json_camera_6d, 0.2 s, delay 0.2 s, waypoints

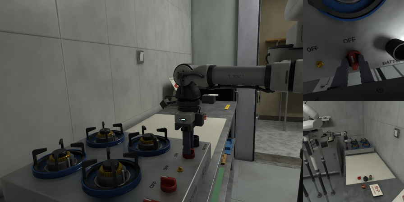R 114 145 593, 4 98 17, 44 -17 88, 22. Base. Camera 372, -5 -98 -18
{"arm": {"position": [0.114, 0.145, 0.593], "rotation": [-0.895, -0.039, 0.445, 0.444, -0.171, 0.879], "gripper": 0.022}, "base": [0.000, 0.000, 0.000]}

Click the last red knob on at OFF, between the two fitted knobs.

{"arm": {"position": [0.114, 0.135, 0.592], "rotation": [-0.895, -0.035, 0.445, 0.444, -0.172, 0.880], "gripper": 0.028}, "base": [-0.001, 0.000, 0.000]}
